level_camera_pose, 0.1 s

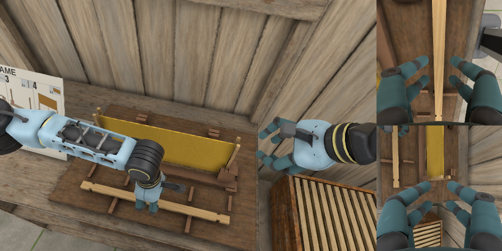R 200 348 230, -33 82 46, 19 -42 89, 24, tips 19 -20 131, 19 20 131, -19 20 131, -19 -20 131. L -63 592 198, 0 100 0, -21 0 -98, 32, tips 18 24 131, 19 -24 131, -19 -25 131, -19 25 131. Base. Camera 679, 6 78 62, 100 -7 0
R550587308467582546519458589024t500500500i500500500m500500500r500500500 L484648300500600500479500402032t500500500i500500500m500500500r500500500 B500500500

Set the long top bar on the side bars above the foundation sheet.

R550587308467582546518458589025r500501500 L484649299500600500479500402033m500500501
